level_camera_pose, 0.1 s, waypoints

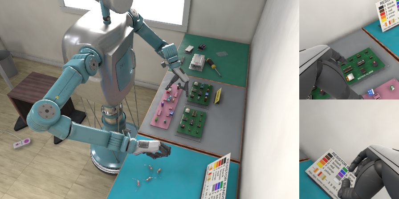R 58 860 503, 61 79 -10, 78 -61 -13, 10, tips 17 29 107, 18 65 108, 6 43 74. L 147 864 901, -25 93 -29, -93 -14 33, 72, tips 15 12 123, 16 -106 124, 6 -44 75. Base. Camera 1020, 0 72 70, 100 0 0
R515715376561579490578439487010t500500500i500500500m500500500 L537716475475593471407486533072t500500500i500500500m500500500 B500500500

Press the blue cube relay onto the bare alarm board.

R515715376560579490578439487010t500499500i500501501m500500499 L532721471491599488410497544071 B500501500
